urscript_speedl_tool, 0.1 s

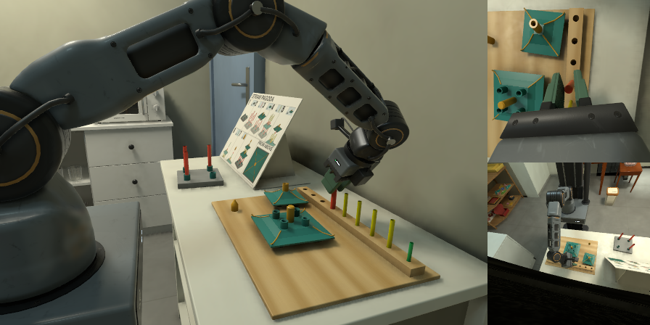R 209 234 665, -29 80 53, 88 0 48, 20. Base. Camera 320, 0 27 96, 100 0 0

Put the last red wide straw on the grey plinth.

speedl(in_tool([0.000, 0.000, 0.000, 0.00, 0.00, 0.00]), a=5)
rq_move(255)
set_base([0.000, 0.000, 0.00])
